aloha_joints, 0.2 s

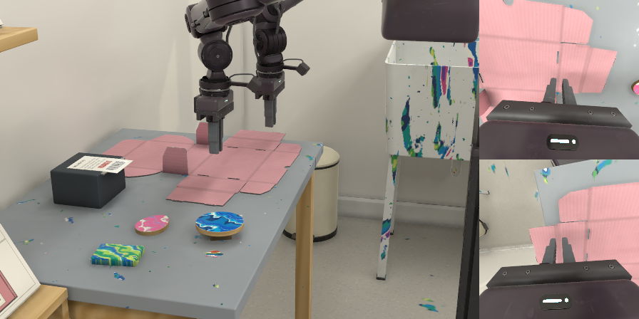R joints 74 41 -100 96 -72 -16 144, 442 -184 58, 1 -4 -100, -2 100 -4, 12. L joints 76 24 -99 83 -76 -13 151, 482 96 76, 1 4 -100, -2 100 4, 12. Torso joints 810. Base. Camera -66 1453 576, 32 -88 -34, -94 -34 -2
[1.326, 0.412, -1.720, 1.453, -1.324, -0.220, 2.629, 0.11, 1.285, 0.712, -1.750, 1.682, -1.251, -0.285, 2.505, 0.11, 0.810, 0.000, 0.000, 0.000]

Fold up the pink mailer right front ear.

[1.304, 0.445, -1.795, 1.616, -1.272, -0.273, 2.757, 0.11, 1.231, 0.815, -1.790, 1.815, -1.191, -0.361, 2.518, 0.11, 0.810, 0.000, 0.000, 0.000]
